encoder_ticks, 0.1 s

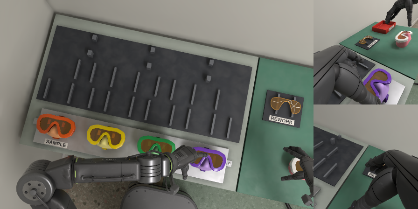R joints 127 83 -108 110 -75 62 -146, 483 -319 190, -1 46 -89, 100 3 0, 81, tips 12 -9 104, 18 87 105, 3 88 106, -10 88 102, -23 85 88. L joints 120 41 -102 121 102 -37 62, 415 -32 196, -27 -49 -83, -85 53 -3, 61, tips 12 11 103, 13 -90 104, 5 -36 62, -8 -34 55, -18 -33 49. Torso joints 552. Base. Camera 446 114 1146, 14 2 -99, 21 -98 1
3499,2998,814,3294,1196,2751,387,81,12,-9,104,18,87,105,3,88,106,-10,88,102,-23,85,88,3411,2517,884,3424,3203,1633,2752,61,12,11,103,13,-90,104,5,-36,62,-8,-34,55,-18,-33,49,552,0,0,2048

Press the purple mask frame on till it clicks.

done
